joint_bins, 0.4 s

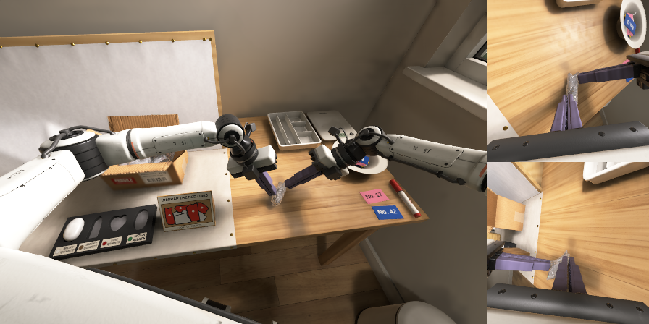R joints 83 26 -110 63 -39 57 -4, 526 -40 31, -15 64 -75, 26 -71 -66, 4. L joints 65 33 -79 96 -100 63 66, 476 16 42, 7 -47 -88, 11 -87 47, 1. Torso joints 303. Base. Head 15 48. Camera 146 20 529, 65 17 -74, 26 -97 0

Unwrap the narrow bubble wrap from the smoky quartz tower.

127 131 129 125 128 132 123 0 127 134 129 132 129 128 126 2 128 128 128 128 128 128
